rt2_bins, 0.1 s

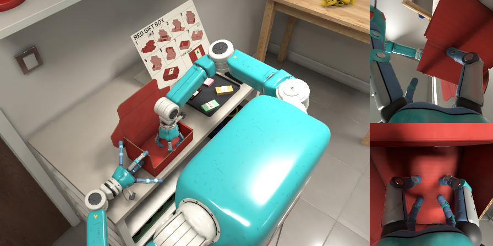R 389 -57 896, 0 0 -100, -72 70 0, 47, tips 0 -35 123, 29 0 124, 0 26 123, -33 0 123. L 365 103 996, 1 -100 1, 34 -1 -94, 87, tips 0 47 123, 98 0 106, 0 -53 123, -100 0 105. Base. Camera -148 447 1901, 43 -48 -76, -76 -65 -2

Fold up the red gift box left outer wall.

0 128 128 128 128 128 128 160 128 128 128 128 128 128 128 128 128 128 128 128 129 130 128 120 131 127 26 128 131 127 128 128 128 128 128 128 128 128 128 128 128 128
